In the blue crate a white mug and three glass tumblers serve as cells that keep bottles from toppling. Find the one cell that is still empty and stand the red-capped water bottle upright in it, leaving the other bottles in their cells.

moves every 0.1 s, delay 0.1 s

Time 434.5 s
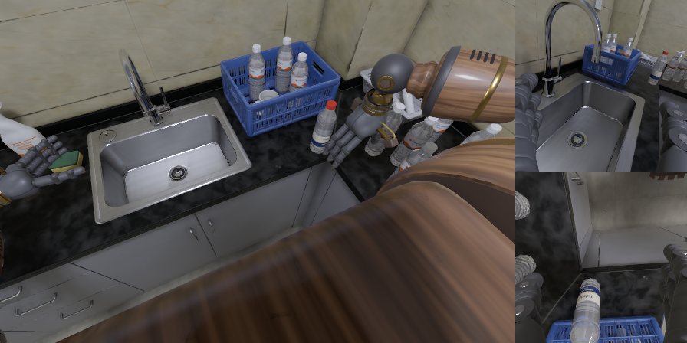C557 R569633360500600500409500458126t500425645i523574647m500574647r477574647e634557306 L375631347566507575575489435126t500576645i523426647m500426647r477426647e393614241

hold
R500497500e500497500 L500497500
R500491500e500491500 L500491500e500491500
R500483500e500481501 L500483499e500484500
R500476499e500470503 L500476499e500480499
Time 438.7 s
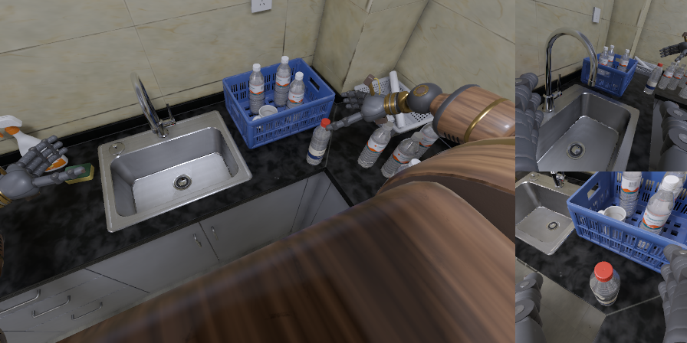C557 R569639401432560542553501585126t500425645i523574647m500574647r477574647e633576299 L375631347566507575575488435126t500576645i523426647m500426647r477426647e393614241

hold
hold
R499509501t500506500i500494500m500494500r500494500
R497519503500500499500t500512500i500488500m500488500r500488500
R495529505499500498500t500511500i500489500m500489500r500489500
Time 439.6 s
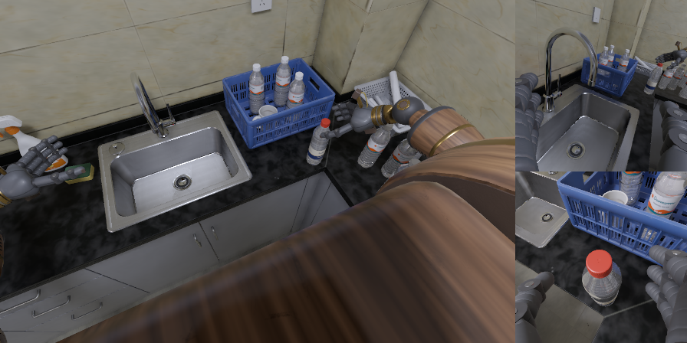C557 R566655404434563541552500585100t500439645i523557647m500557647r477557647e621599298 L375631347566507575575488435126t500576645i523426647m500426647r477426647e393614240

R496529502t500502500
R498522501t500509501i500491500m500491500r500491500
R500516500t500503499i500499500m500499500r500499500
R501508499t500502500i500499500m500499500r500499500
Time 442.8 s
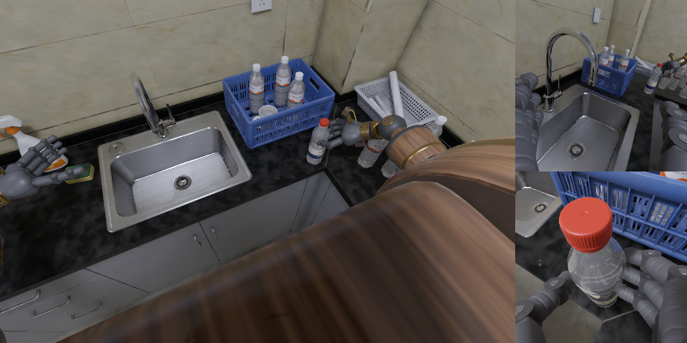C557 R564671404434563541552500585049t500464644i523531646m500531646r477524645e610610299 L375631347566507575575488435126t500576645i523426647m500426647r477426647e393614241

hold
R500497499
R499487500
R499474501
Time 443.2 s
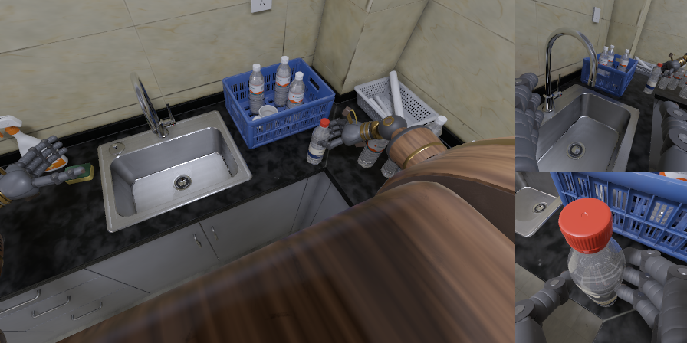C557 R565671404434563541553500585049t500464644i523531646m500530646r477524646e611610298 L375631347566507575575488435126t500576645i523426647m500426647r477426647e393614240

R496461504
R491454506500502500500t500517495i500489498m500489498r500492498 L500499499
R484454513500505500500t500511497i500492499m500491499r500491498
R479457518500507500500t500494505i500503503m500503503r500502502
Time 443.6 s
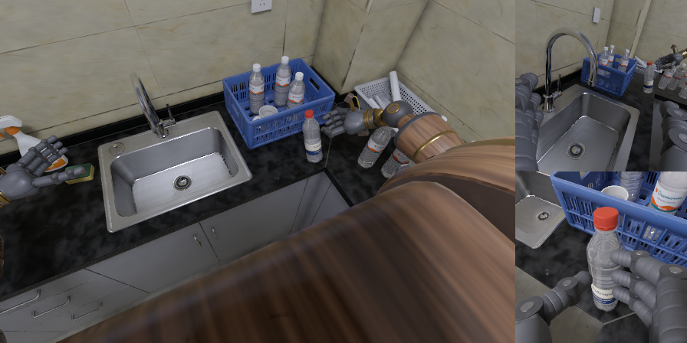C557 R563656406435563542554500584016t500483640i523518644m500518643r477518644e617603299 L375631347566507575575489435126t500576645i523426647m500426647r477426647e393614241

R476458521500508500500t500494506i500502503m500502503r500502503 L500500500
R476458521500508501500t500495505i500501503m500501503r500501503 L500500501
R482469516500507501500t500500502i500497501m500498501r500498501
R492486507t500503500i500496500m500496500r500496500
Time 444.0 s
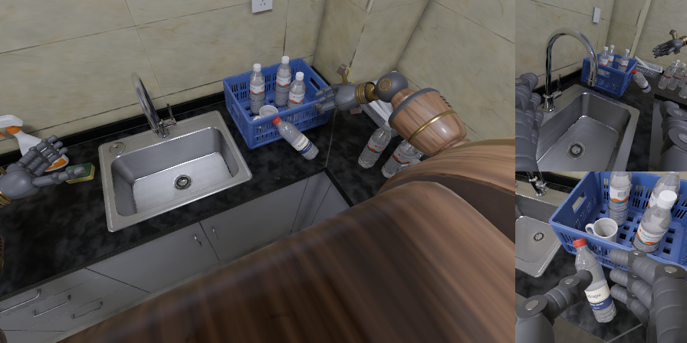C557 R553637415440563549563500578018t500481644i523517646m500517646r477517646e615601305 L375631348566507575575488435126t500576645i523426647m500426647r477426647e393614241

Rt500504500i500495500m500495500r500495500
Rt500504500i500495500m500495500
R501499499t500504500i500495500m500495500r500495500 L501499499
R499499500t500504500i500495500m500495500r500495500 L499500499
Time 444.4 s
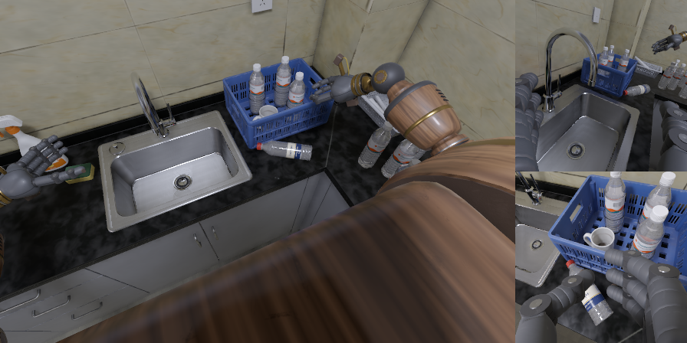C557 R551634417441563551565500576010t500484645i523512647m500512647r477512647e613602307 L375631348566507575575489435126t500576645i523426647m500426647r477426647e393614241

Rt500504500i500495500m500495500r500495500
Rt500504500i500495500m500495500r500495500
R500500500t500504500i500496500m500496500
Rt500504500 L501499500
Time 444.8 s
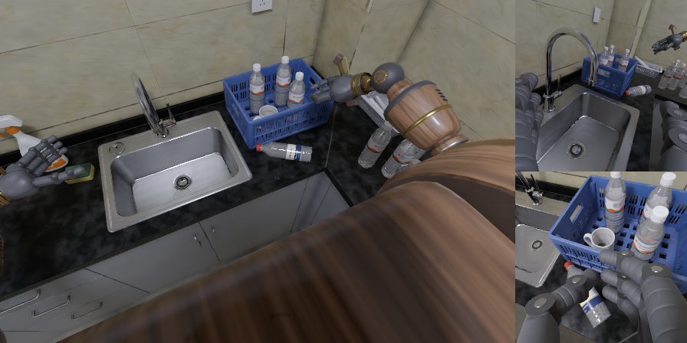C557 R550633417441563550565500576000t500489645i523507647m500507647r477506647e613602307 L375631347566507575575488435126t500576645i523426647m500426647r477426647e393614241

R500501499500500499500t500496500i500507500m500507500r500508500
R498505499498498496500t500487500i500517500m500515499r500517500
R497509497497495493500t500479500i500522500m500520499r500519500
R495514497496493491500t500474500i500526500m500524500r500522500
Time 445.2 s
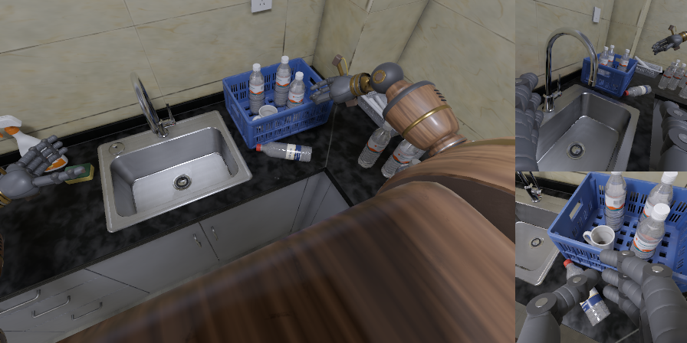C557 R550635417442565549564499577006t500487645i523511647m500511647r477511647e612603307 L375631347566507575575488435126t500576645i523426647m500426647r477426647e393614240

R493519497494493488500t500471500i500527500m500528500r500527500
R491520498493492487500t500476500i500524500m500525500r500526500
R490520499494491487500
R492520497494491487500
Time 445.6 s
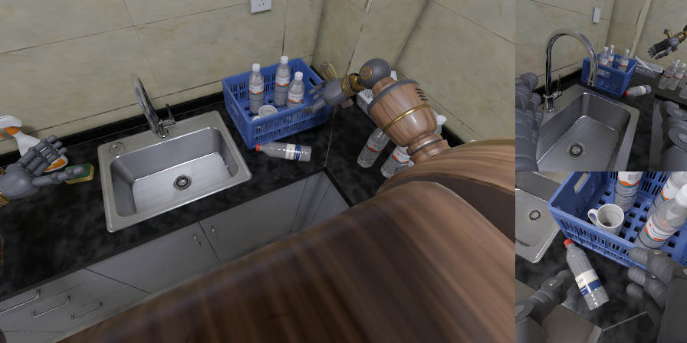C557 R547643415449578537555496584066t500457645i523542647m500541647r477541647e601608312 L374631348566507575575489435126t500576645i523426647m500426647r477426647e393614241

R493519496494492487500
R494519495494492487500 L502499499
R494520495494492487500
R493520497494492487500
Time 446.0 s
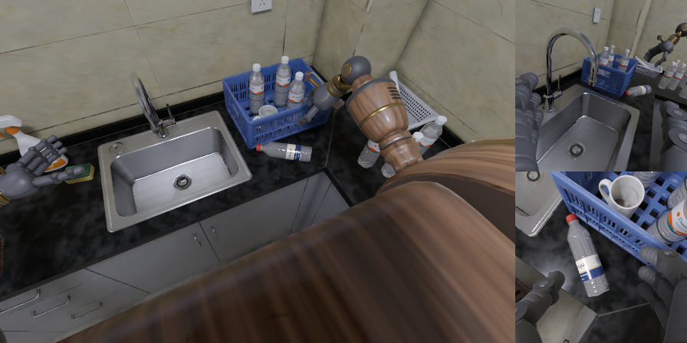C557 R544652414461589524542494591081t500450645i523549647m500549646r477549647e588612318 L375631348566507575575489435126t500576645i523426647m500426647r477426647e393614241

R492520497494492487500
R491520497494492487500
R491520496494492487500
R492519496494492487500 L500499499
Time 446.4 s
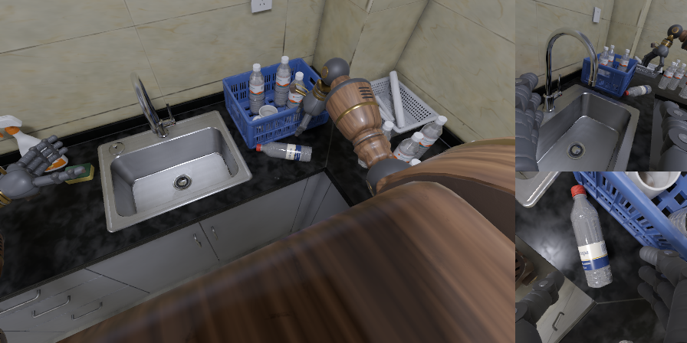C557 R541661412477597511529496595082t500450645i523549647m500549646r477549647e574614322 L375631348566507575575488435126t500576645i523426647m500426647r477426647e393614240

R493518496495492488500
R495514497496494491500
R496509498497496493500
R498504499
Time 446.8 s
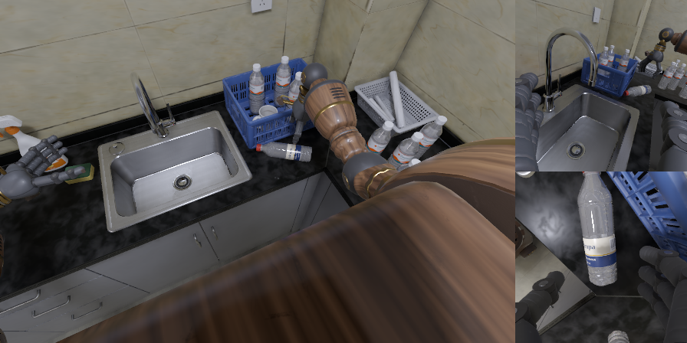C557 R539669410493600502518499598082t500449645i523549647m500549646r477549647e562613325 L375631348566507575575488435126t500576645i523426647m500426647r477426647e393614240

hold
hold
hold
hold
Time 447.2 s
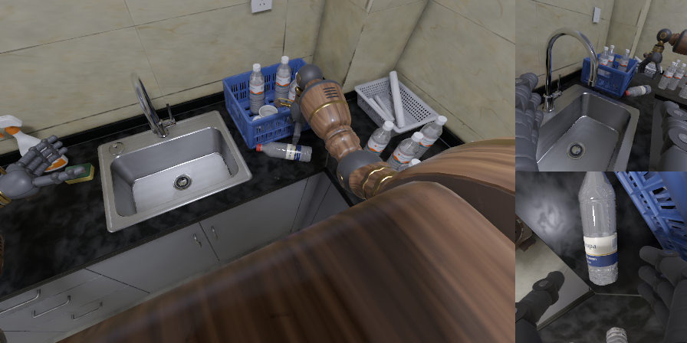C557 R538670410497600501516500599082t500449645i523549647m500549646r477549647e560612326 L375631348566507575575488435126t500576645i523426647m500426647r477426647e393614241

hold
R498500501
R497500501
hold
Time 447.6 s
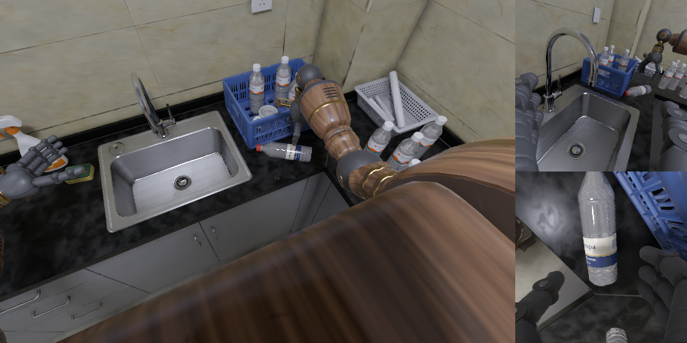C557 R538671410496600501516500599082t500449645i523549647m500549646r477549647e559612326 L375631347566507575575488435126t500576645i523426647m500426647r477426647e393614241

hold
R501499499 L500499499
L501500501
R501502500 L501502501
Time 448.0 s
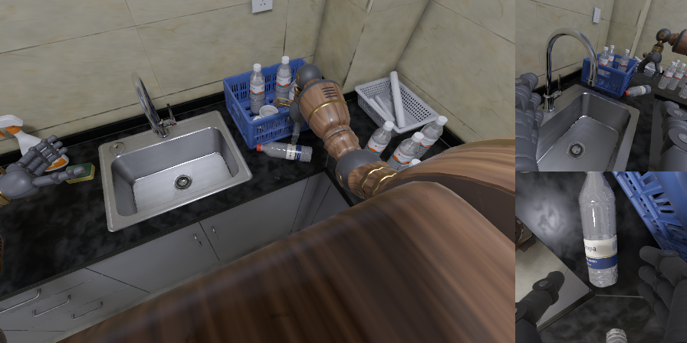C557 R537670410496600501517500599082t500449645i523549647m500549646r477549647e559612327 L375631348566507575575489435126t500576645i523426647m500426647r477426647e393614241

R501508500e501508500 L501508501e500508500
R501516499e500517500 L500516500e500517500
R500521499e500521500 L500521499e500521500
R499522500e499520500 L499522499e500520500
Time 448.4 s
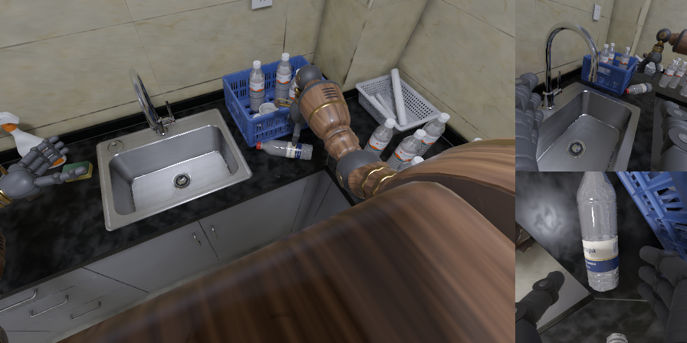C557 R538671410496600500517500599082t500449645i523549647m500549646r477549647e559611326 L375631348566507575575488435126t500576645i523426647m500426647r477426647e393613241

R498520500e499519501 L499520499e500520499
R499513500e500518501 L500513499e499518498
hold
hold
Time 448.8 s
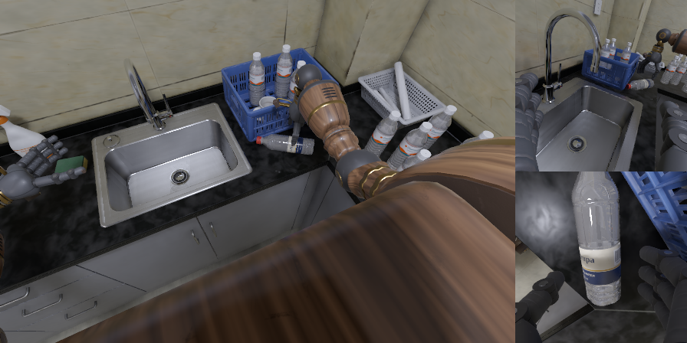C557 R537671410496600500516500599082t500449645i523549647m500549646r477549647e559612326 L375631347566507575575488435126t500576645i523426647m500426647r477426647e393613241

hold
hold
L500500500
R500503499
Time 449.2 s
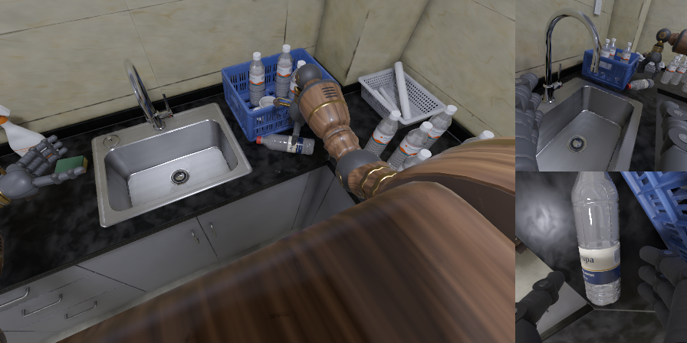C557 R537671410496600501516500599082t500449645i523549647m500549646r477549647e559612326 L375631347566507575575488435126t500576645i523426647m500426647r477426647e393614240

R499511499
R496521500 L500499499
R494525502
R495525502 L499501501
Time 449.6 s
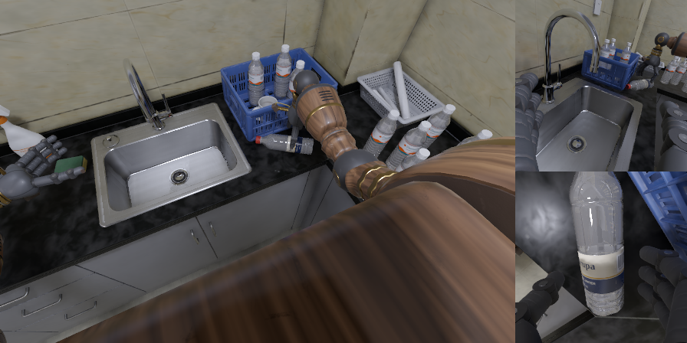C557 R536677410496600500516500599082t500449645i523549647m500549646r477549647e557612327 L375631348566507575575489435126t500576645i523426647m500426647r477426647e393614241

R497523501
R500520499
R502517499
R502513499
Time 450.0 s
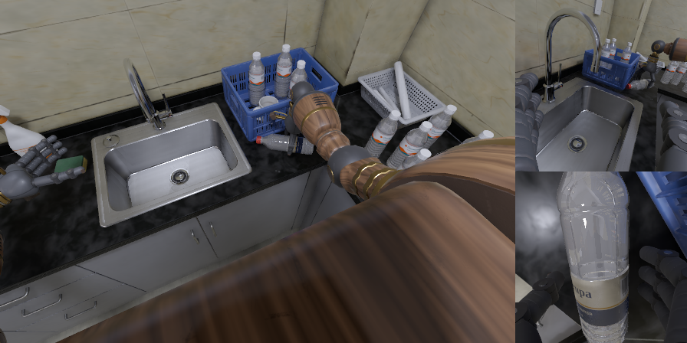C557 R535687410496600500516500599082t500449645i523549647m500549646r477549647e554611328 L375631348566507575575488435126t500576645i523426647m500426647r477426647e393614241

R501506500
hold
hold
hold
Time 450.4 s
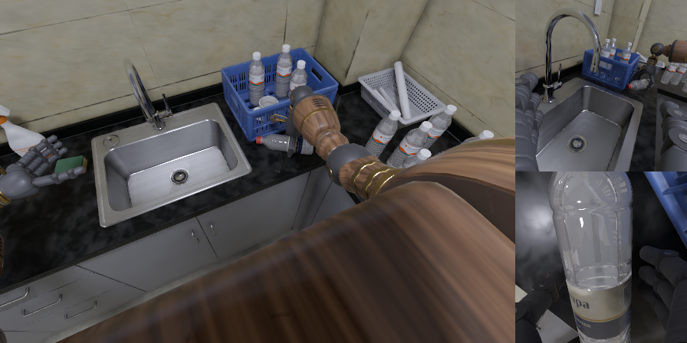C557 R535689410496600501516500599082t500449645i523549647m500549646r477549647e553610328 L375631347566507575575488435126t500576645i523426647m500426647r477426647e393614241

hold
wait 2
R501500499
hold
hold
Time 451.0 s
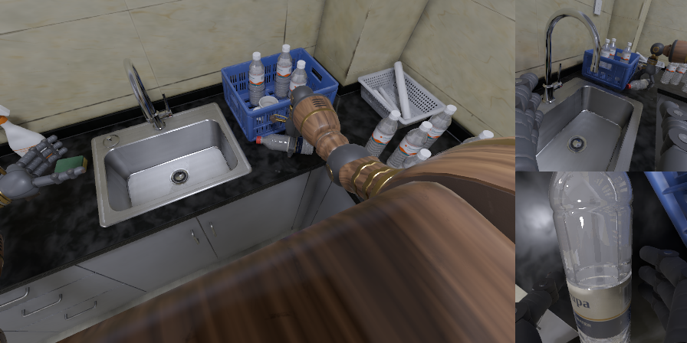C557 R536690410496600501516500599082t500449645i523549647m500549646r477549647e553610328 L375631348566507575575488435126t500576645i523426647m500426647r477426647e393614241

Rt500503500i500499500m500498500r500499500
Rt500511500i500491500m500490500r500490500
Rt500513500i500489500m500488500r500488500
R500499500t500509500i500489500m500488500r500488500
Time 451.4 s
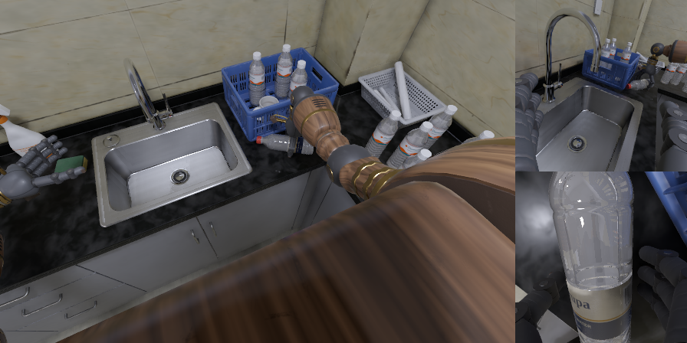C557 R536690410496600501516500599076t500452645i523547647m500547646r477547647e554610328 L375631347566507575575488435126t500576645i523426647m500426647r477426647e393614240

R501500500t500506500i500488500m500488500r500488500
Rt500510500i500489500m500490500r500490500
Rt500506499i500499500m500498500r500499500 L500500500
Rt500517496i500497499m500496499r500496499
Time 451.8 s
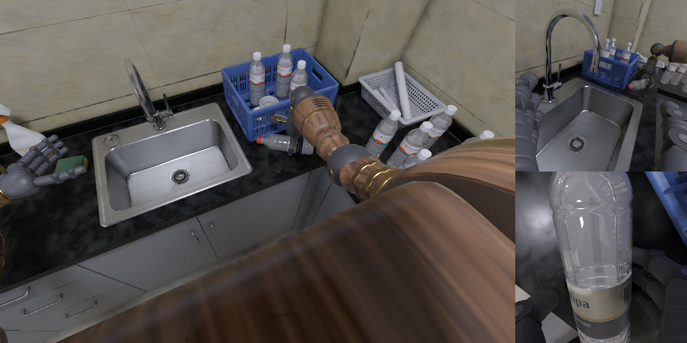C557 R536690410496600501517500599056t500460646i523534647m500534647r477534647e554610328 L375631348566507575575488435126t500576645i523426647m500426647r477426647e393614241

Rt500526493i500491498m500491498r500491498
Ri500488497m500488497r500488497
Rt500526493i500484497m500483497r500484497
Ri500484497m500483497r500484497
